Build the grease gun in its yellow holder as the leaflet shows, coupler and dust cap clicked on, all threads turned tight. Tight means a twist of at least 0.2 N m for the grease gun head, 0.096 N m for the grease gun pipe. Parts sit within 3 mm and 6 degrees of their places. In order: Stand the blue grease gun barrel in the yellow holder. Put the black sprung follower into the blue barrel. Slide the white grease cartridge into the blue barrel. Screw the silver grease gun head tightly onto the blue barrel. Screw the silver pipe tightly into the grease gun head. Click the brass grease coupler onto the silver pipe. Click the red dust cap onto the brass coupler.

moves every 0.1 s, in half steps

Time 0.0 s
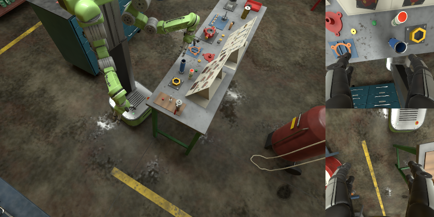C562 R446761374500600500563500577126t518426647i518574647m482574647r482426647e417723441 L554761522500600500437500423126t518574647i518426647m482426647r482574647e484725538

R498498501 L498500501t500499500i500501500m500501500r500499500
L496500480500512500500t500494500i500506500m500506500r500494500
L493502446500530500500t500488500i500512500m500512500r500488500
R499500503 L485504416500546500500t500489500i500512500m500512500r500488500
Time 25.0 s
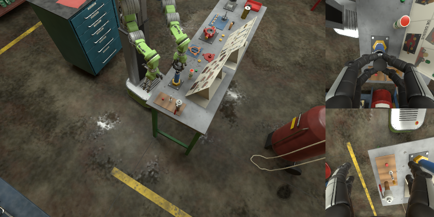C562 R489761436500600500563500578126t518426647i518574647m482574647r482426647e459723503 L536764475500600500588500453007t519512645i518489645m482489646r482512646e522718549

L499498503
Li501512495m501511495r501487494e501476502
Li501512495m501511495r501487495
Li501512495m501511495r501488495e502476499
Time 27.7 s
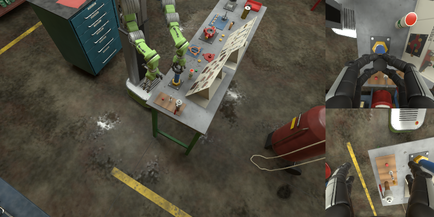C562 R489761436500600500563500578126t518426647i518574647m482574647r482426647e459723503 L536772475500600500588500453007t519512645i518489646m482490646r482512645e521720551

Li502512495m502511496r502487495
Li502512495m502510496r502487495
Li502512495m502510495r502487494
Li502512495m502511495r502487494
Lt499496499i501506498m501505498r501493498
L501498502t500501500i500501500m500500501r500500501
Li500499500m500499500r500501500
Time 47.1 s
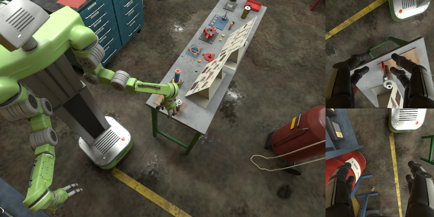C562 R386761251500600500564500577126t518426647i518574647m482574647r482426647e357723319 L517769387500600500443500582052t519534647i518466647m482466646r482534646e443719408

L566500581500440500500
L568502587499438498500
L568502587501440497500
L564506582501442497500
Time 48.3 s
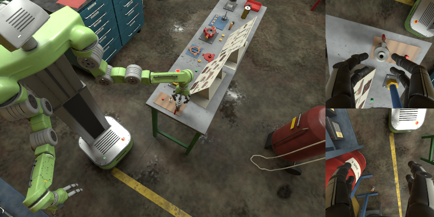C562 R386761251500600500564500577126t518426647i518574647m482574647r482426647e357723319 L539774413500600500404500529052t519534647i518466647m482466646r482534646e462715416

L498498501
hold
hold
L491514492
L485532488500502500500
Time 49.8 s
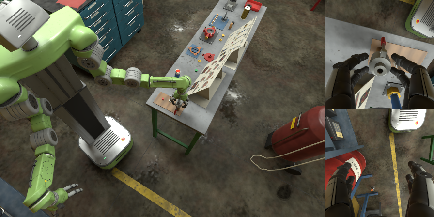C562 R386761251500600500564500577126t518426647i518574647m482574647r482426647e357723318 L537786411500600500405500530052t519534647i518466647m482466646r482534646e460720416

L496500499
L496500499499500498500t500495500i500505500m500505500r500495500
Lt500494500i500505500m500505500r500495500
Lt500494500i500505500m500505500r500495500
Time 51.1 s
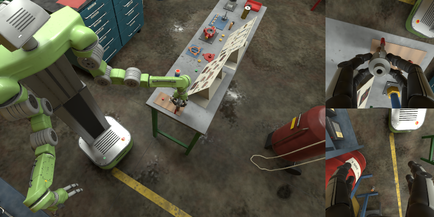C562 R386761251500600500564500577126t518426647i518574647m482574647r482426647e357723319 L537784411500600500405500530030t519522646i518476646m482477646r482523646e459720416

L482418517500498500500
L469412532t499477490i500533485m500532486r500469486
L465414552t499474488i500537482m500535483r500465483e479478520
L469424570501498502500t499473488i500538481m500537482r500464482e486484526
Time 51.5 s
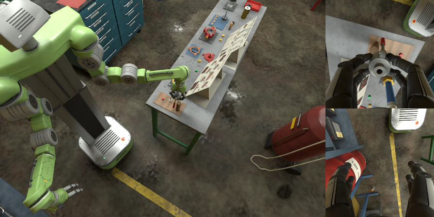C562 R386761251500600500564500577126t518426647i518574647m482574647r482426647e357723319 L533769416501600500404501529030t519522646i518476646m482477646r482522646e455714418

L478438586501496502500e498490530
L486452596499496503500e506486536
L493468602499496503500e512486540
L500478606
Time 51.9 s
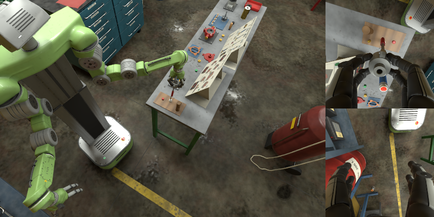C562 R386761251500600500564500577126t518426647i518574647m482574647r482426647e357723318 L529757436500600499404501527029t520522646i518477646m482478645r482522645e455712426

L505490606502498499500
L508496605502498499500
L512506604
L516514602502498499500
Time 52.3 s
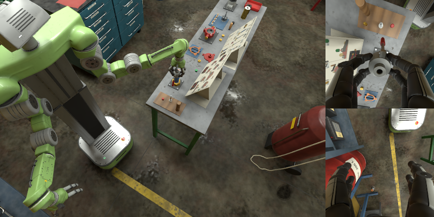C562 R386761251500600500564500577126t518426647i518574647m482574647r482426647e357723318 L531757459500600499403500526029t520522646i518477646m482478645r482522645e460710435

L518522595
L518526583501498497500
L512528553501498497500
L504524524
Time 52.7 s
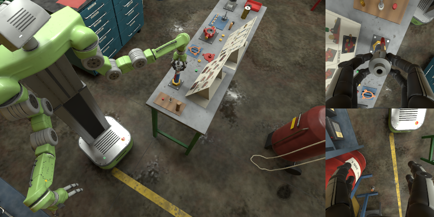C562 R386761252500600500564500577126t518426647i518574647m482574647r482426647e357723318 L535763475499600499403499524029t520522646i518477646m482478645r482522645e466710444

L500516506
L498506501
hold
hold
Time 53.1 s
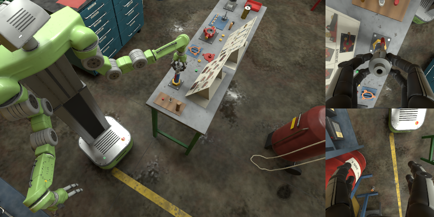C562 R386761251500600500564500577126t518426647i518574647m482574647r482426647e357723318 L536766476500600500403500524029t520522646i518477646m482478645r482522645e466712445

hold
hold
hold
hold
hold
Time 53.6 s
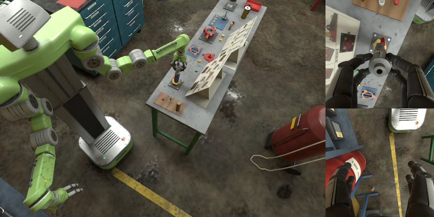C562 R386761251500600500564500577126t518426647i518574647m482574647r482426647e357723318 L536766476500600500403500524029t520522646i518477646m482478645r482522645e466712444

hold
Li501538481m501536482r501464482
L496494499i501538481m501536482r501464482
Lt498474488i501538481m501536482r501464482
Li501538481m501536482r501464482
Li501538481m501536482r501464482
Li501538481m501536482r501464482
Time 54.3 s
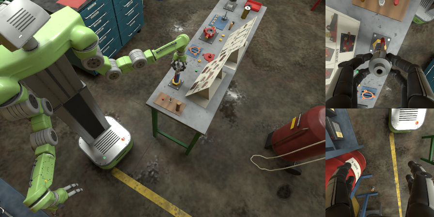C562 R386761251500600500564500577126t518426647i518574647m482574647r482426647e357723318 L536765476500600500403500524029t520522646i518477646m482478645r482522645e466712444

L497500497498500501500i502538481m502536482r502464482
L497502492496500501500i502538481m502536482r502464482
L497506492i502538481m502536482r502464482
L497510497i502538481m502536482r502464482
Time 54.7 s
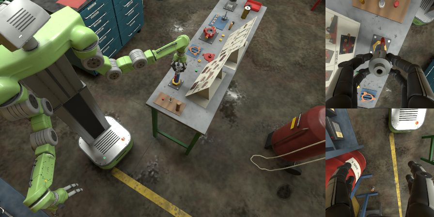C562 R386761251500600500564500577126t518426647i518574647m482574647r482426647e357723318 L536767475499600498403500524029t520522646i518477646m482478645r482522645e466712444

L497514499i502538481m502536482r502464482
L496516499500500500500i502538480m502536482r502464482
L497516499i502538480m502536482r502464482
L496516499i502538480m502536482r502464482
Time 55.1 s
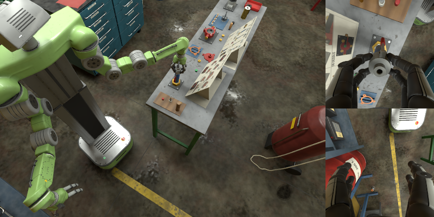C562 R386761251500600500564500577126t518426647i518574647m482574647r482426647e357723318 L536771475499600498403499524029t520522646i518477646m482478645r482522645e466714444

L497510499i502538481m502536482r502464482
Li502538481m502536482r502464482
Li502538481m502536482r502464482
Li502538481m502536482r502464482
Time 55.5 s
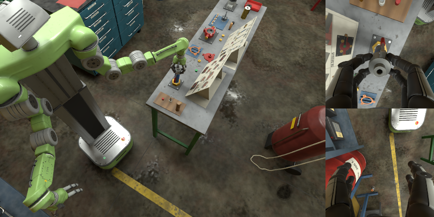C562 R386761251500600500564500577126t518426647i518574647m482574647r482426647e357723318 L536772475499600498403500524029t520522646i518477646m482478645r482522645e466715444

L498500501500514500500i502538481m502536482r502464482
L498500501500540500500i502538481m502536482r502464482
L496500499500570500500i502538481m502536482r502464482
L496500499500592500500i502538481m502536482r502464482
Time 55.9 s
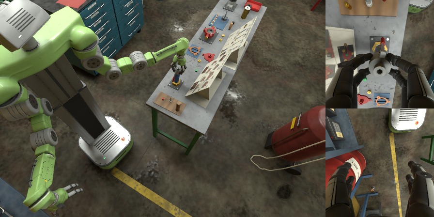C562 R386761251500600500564500577126t518426647i518574647m482574647r482426647e357723318 L536772475499600499418500557029t520522646i518477646m482478645r482522645e466716444

L497500499500602500500i502538481m502536482r502464482
L498500501500604500500i502538481m502536482r502464482
L496500501500604500500i502538481m502536482r502464482
L498500501500606500500i502538481m502536482r502464482
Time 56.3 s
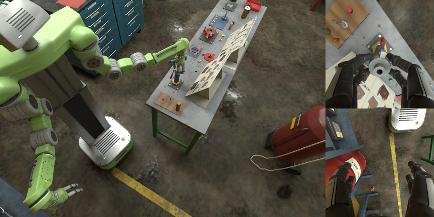C562 R386761251500600500564500577126t518426647i518574647m482574647r482426647e357723318 L536772475499600500479500598029t520522646i518477646m482478645r482522645e467719444

L498500501502606499500i502538481m502536482r502464482
L498500501502606499500i502538481m502536482r502464482
L496500501502604499500i502538481m502536482r502464482
L498500501500604500500i502538481m502536482r502464482
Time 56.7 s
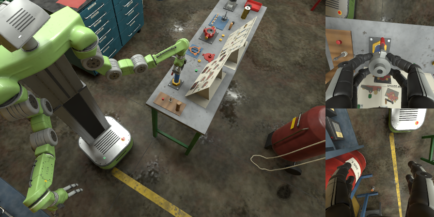C562 R386761251500600500564500577126t518426647i518574647m482574647r482426647e357723318 L536772475499600501553499585029t520522646i518477646m482478645r482522645e467722444

L498500501500606500500i502538481m502536482r502464482
L498500501502606499500i502538481m502536482r502464482
L496500501502594499500i502538481m503536482r503464482
L498500501500576500500t498474488i503538481m503536482r503464482
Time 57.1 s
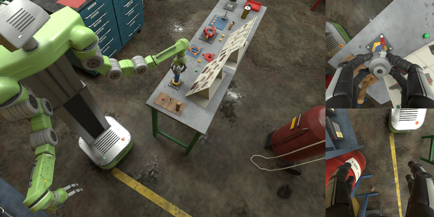C562 R386761251500600500564500577126t518426647i518574647m482574647r482426647e357723318 L536772475500600501595500530029t520522646i518477646m482478645r482522645e467725444

L498500501500554500500i503538481m503536482r503464482
L498500501501530497500i503538481m503536482r503464482
L498500501501512497500i503538481m503536482r503464482
Li503538481m503536482r503464482
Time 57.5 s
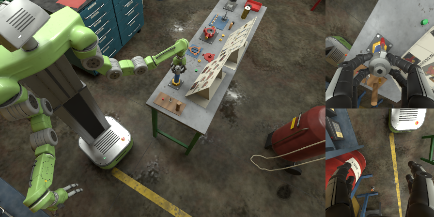C562 R386761251500600500564500577126t518426647i518574647m482574647r482426647e357723318 L536772475501600502600499510029t520522646i518477646m482478645r482522645e466726444

L499500503500500500500i503538481m503536482r503464482
Li503538481m503536482r503464482
Li503538481m503536482r503464482
Li503538481m503536482r503464482
Li503538481m503536482r503464482
Lt499486495i502521492m502520493r502480493
Lt500499500i500501500m500501500r500499500
Lt500501500i500499500m500499500r500501500
L498500501t500501500i500499500m500499500r500501500
L498492501t500502500i500499500m500499500r500501500
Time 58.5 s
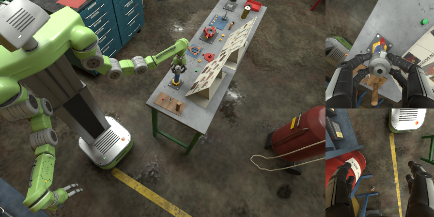C562 R386761251500600500564500577126t518426647i518574647m482574647r482426647e357723318 L536772475500600501600500510034t520524646i518474646m482475646r482525646e467726444

L498478501t500502500i500499500m500498500r500502500
L498464501500492500500t499509500i500492500m500491500r500509500
L496456499500482500500t499512500i500487500m500487500r500514500
L496464499500466500500t499510500i500490500r500511500
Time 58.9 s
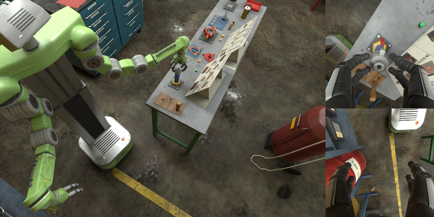C562 R386761252500600500564500577126t518426647i518574647m482574647r482426647e357723318 L536766475500600502599500516049t519532646i518468646m482468646r482532646e467723444

L497482499500444500500i500495500m500495500r500505500
L498494501500422500500
L498498501500402500500
L498498501500388500500
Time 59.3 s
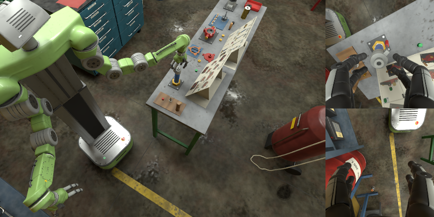C562 R386761251500600500564500577126t518426647i518574647m482574647r482426647e357723318 L536764475499600502577500564059t519537646i518463646m482462646r482537646e467719444

L496498499502384499500
L496496499502384499500
L497498499499386498500
L497498499499384498500e501484502
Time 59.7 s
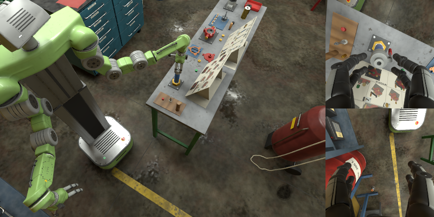C562 R386761251500600500564500577126t518426647i518574647m482574647r482426647e357723318 L536764475499600501504499600059t519537646i518463646m482462646r482537646e467714444

L496498499500384500500
L498496501500384500500
L498496501501386497500
L497498499501386497500e497492499
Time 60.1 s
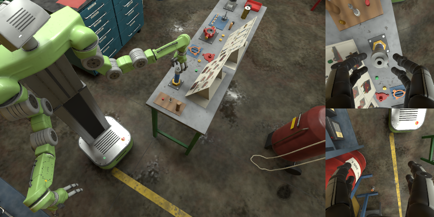C562 R386761252500600500564500577126t518426647i518574647m482574647r482426647e357723318 L536764475499600500428499569059t519537646i518463646m482462646r482537646e466710444

L495498498499384498500e498500501
L496498499499394498500e500504500
L498498501499416498500
L498498501500442500500
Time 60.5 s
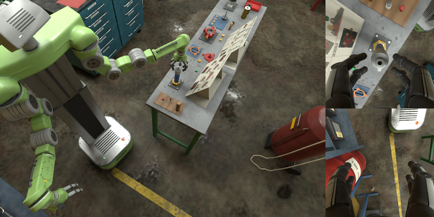C562 R386761251500600500564500577126t518426647i518574647m482574647r482426647e357723318 L536764475500600500400500502059t519537646i518463646m482462646r482537646e466710444

L498496501500468500500
L496498499500486500500
hold
hold
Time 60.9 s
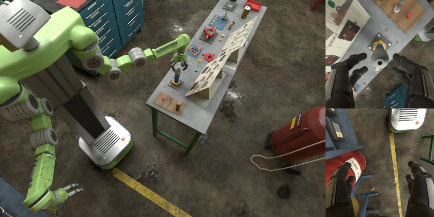C562 R386761251500600500564500577126t518426647i518574647m482574647r482426647e357723318 L536764475499600500401499486059t519537646i518463646m482462646r482537646e466708444

hold
L496514499t500495500i500505500m500505500r500495500
L496530499501500497500
L496534499t500495500
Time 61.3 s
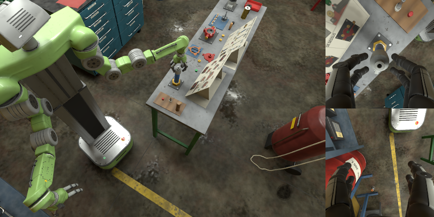C562 R386761251500600500564500577126t518426647i518574647m482574647r482426647e357723318 L535768475500600500401500486051t519533646i518466646m482466646r482533646e465710444

L497528499t500495500i500505500m500504500r500495500
L498516501t500495500i500505500m500504500
L497508499t500495500m500504500r500496500
Lt500495500i500505500m500504500r500496500
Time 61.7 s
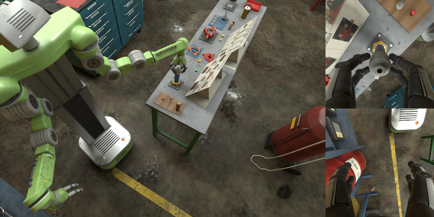C562 R386761251500600500564500577126t518426647i518574647m482574647r482426647e357723318 L536772475500600500401500486041t519527646i518471646m482470646r482529646e465713444

Lt500495500i500504500m500504500r500496500
Lt500495500i500504500m500504500r500496500
Lt500501500i500504500m500504500r500496500
Li500499500m500504500r500496500
L498498501500506500500t500494499i500506499m500505499r500494499
